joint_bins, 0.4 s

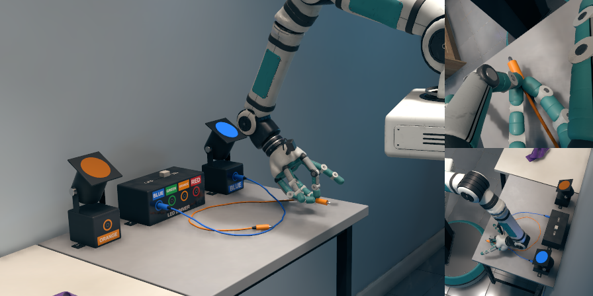R joints 21 63 90 -5 73 -3, 398 -153 895, -70 19 -69, 67 -18 -72, 3, tips 0 -6 143, 95 -31 143, 9 7 145, -9 7 145, -89 -29 145. Torso joints 817. Base. Camera -42 1383 1399, 40 -89 -23, -92 -40 -3

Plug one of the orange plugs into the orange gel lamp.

112 123 133 116 123 124 0 128 129 128 128 128 128 128 127 128 129 127 128 128 128 128 128 128 128 128
